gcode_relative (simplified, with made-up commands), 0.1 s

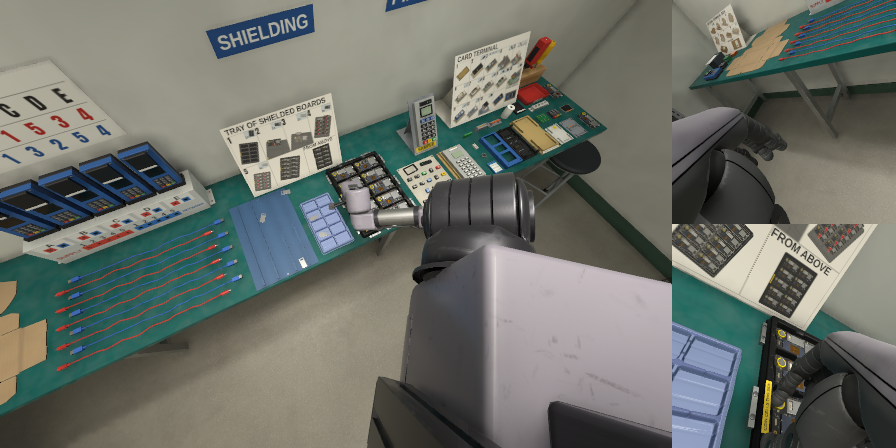R 249 -526 64, -1 0 -100, 35 -94 0, 13, tips 15 26 125, 22 65 126, 5 44 74, -11 40 66, -27 37 59. L 299 360 194, 0 0 -100, -100 0 0, 96, tips 15 12 123, 26 -105 124, 5 -106 125, -16 -106 122, -40 -102 103. Base. Head -76 66. Camera 174 -58 900, 10 -40 -91, -97 -24 0

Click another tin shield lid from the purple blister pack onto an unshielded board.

T1 G91 G1 X3.4 Y5.5 Z0.5 A0.1 B0.0 C7.2 S8.0
T1 M100 (index) 0.1 -1.6 0.0
